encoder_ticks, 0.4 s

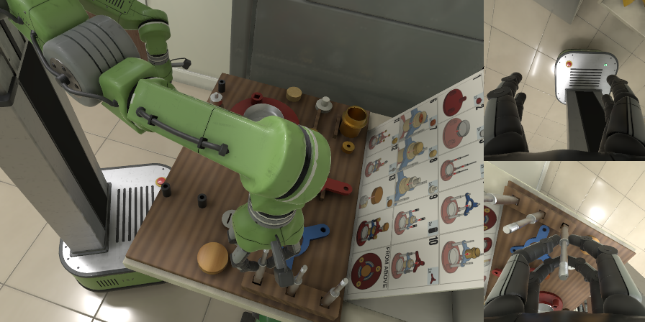R joints 47 -20 74 49 133 131 -97, 361 -495 978, 1 0 -100, -100 -5 -1, 9, tips 19 -12 146, 18 13 146, -18 5 143, -18 -6 143. L joints -16 -35 12 87 159 76 -95, 208 160 696, 0 0 -100, 0 -100 0, 126, tips 18 74 147, 18 -74 147, -18 -74 147, -18 74 147. Torso joints 831. Base. Camera 265 -697 1526, 14 57 -81, 98 -16 6
2581,1826,2893,2609,3560,3535,942,9,19,-12,146,18,13,146,-18,5,143,-18,-6,143,1864,1651,2187,3041,3852,2916,963,126,18,74,147,18,-74,147,-18,-74,147,-18,74,147,831,0,0,2048

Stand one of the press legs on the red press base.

2486,1804,3050,2564,3433,3710,910,0,19,1,139,18,-6,136,-18,-6,137,-18,6,137,1865,1651,2187,3041,3853,2916,963,126,18,74,147,18,-74,147,-18,-74,147,-18,74,147,831,0,0,2048
